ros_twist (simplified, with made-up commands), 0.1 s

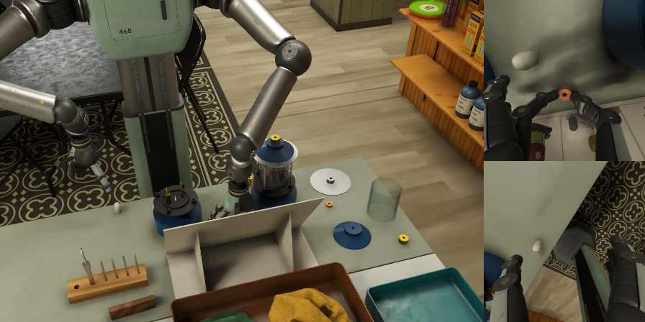R 246 -241 115, 0 1 -100, -81 -58 -1, 126, tips 0 -78 144, 23 77 145, 0 76 145, -23 76 145. L 486 171 20, 0 -4 -100, 34 94 -4, 16, tips 0 18 145, 23 -88 140, 0 -16 146, -23 -93 137. Base. Camera 1524 -75 1146, -75 19 -63, 26 96 -2

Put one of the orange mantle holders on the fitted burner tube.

right_twist: {linear: {x: 0.000, y: 0.000, z: 0.000}, angular: {x: 0.00, y: 0.00, z: 0.00}}
right_gripper: {position: 0.126}
right_thumb: {thumb_x: 0.000, thumb_y: 0.000, thumb_z: 0.000}
right_index: {index_x: 0.000, index_y: 0.000, index_z: 0.000}
right_middle: {middle_x: 0.000, middle_y: 0.000, middle_z: 0.000}
right_ring: {ring_x: 0.000, ring_y: 0.000, ring_z: 0.000}
left_twist: {linear: {x: -0.001, y: 0.001, z: 0.161}, angular: {x: 0.00, y: 0.00, z: 0.00}}
left_gripper: {position: 0.002}
left_thumb: {thumb_x: 0.000, thumb_y: 0.000, thumb_z: 0.000}
left_index: {index_x: 0.000, index_y: 0.000, index_z: 0.000}
left_middle: {middle_x: 0.000, middle_y: 0.000, middle_z: 0.000}
left_ring: {ring_x: 0.000, ring_y: 0.000, ring_z: 0.000}
cmd_vel: {linear: {x: 0.000, y: 0.000}, angular: {z: 0.00}}
